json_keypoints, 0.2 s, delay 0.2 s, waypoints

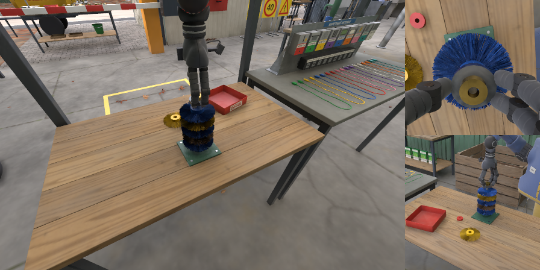R 630 -4 256, 0 0 -100, -98 -19 0, 47, tips 0 -36 176, 15 35 178, -15 34 178. Camera 139 -6 535, 73 -3 -68, -4 -100 0
{"arm": {"points": [629.8, -3.7, 376.3, 662.9, 2.2, 256.3, 596.7, -10.5, 256.3], "thumb": [0.0, -35.7, 176.4], "index": [15.2, 34.7, 178.1], "middle": [-15.2, 33.7, 177.7]}}

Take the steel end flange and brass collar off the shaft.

{"arm": {"points": [653.8, -9.5, 425.7, 679.5, -5.1, 305.7, 627.9, -15.0, 305.8], "thumb": [0.0, -26.5, 174.3], "index": [15.2, 26.9, 176.6], "middle": [-15.2, 28.0, 176.6]}}
